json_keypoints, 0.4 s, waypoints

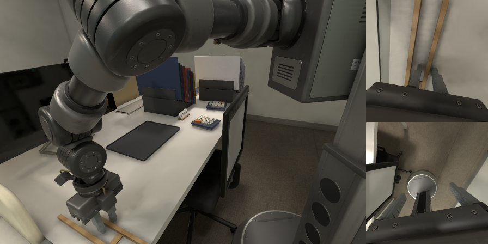R 351 -163 1034, 0 0 -100, 0 -100 0, 110. L -114 684 765, 0 0 -100, 85 -53 0, 26. Camera -436 486 1184, 90 -4 -43, -7 -100 -6
{"right": {"points": [350.8, -162.7, 1153.9, 350.8, -97.7, 1033.9, 350.8, -227.7, 1034.0]}, "left": {"points": [-114.7, 684.1, 885.5, -94.9, 672.3, 765.5, -133.5, 696.6, 765.4]}}

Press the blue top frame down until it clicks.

{"right": {"points": [350.9, -163.0, 1153.8, 350.9, -98.0, 1033.8, 350.9, -228.0, 1033.8]}, "left": {"points": [-114.6, 683.8, 884.7, -102.4, 676.7, 764.8, -125.8, 691.5, 764.7]}}
